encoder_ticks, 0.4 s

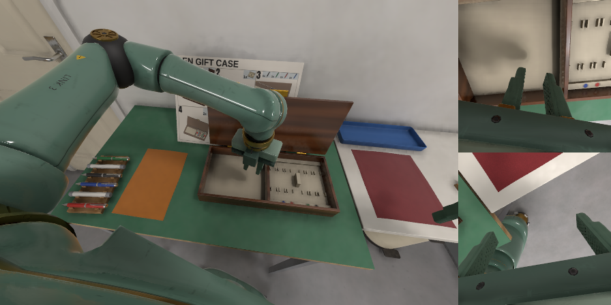R joints 136 73 -132 114 -112 96 -172, 429 -387 153, 0 0 -100, 0 -100 0, 110. L joints 103 26 -103 112 113 -92 111, 431 71 95, 4 -1 -100, -4 -100 1, 26. Torso joints 280. Base. Head 23 52. Camera 159 29 508, 57 24 -79, 39 -92 0
3597,2879,549,3346,769,3137,89,110,3214,2342,871,3322,3330,1003,3316,26,280,0,0,2048,2309,2640

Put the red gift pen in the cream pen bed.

3598,2878,548,3347,768,3137,90,110,3186,2608,870,3506,3286,973,3081,26,280,0,0,2048,2309,2640
